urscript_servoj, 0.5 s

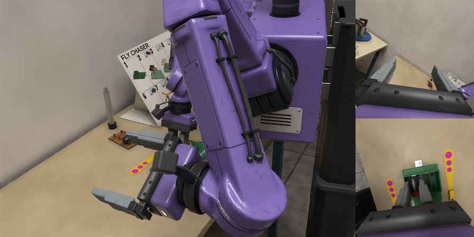R joints 104 14 60 120 66 56 18, 330 47 74, 6 24 -97, 97 -25 0, 25. L joints 158 19 -93 137 143 -148 106, 251 484 349, 97 -22 -7, -17 -89 43, 94. Torso joints 730. Base. Camera -2 872 670, 32 -82 -48, -94 -32 -8
servoj([1.8224, 0.2452, 1.0433, 2.0997, 1.1492, 0.9747, 0.3088]) # right
rq_move(187) # right
servoj([2.7641, 0.3241, -1.6146, 2.3982, 2.4987, -2.5828, 1.8472]) # left
rq_move(0) # left
set_torso([0.730])
set_base([0.000, 0.000, 0.0000])

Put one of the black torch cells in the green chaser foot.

servoj([1.8019, 0.2367, 1.0254, 2.0884, 1.1257, 0.9591, 0.3151]) # right
rq_move(255) # right
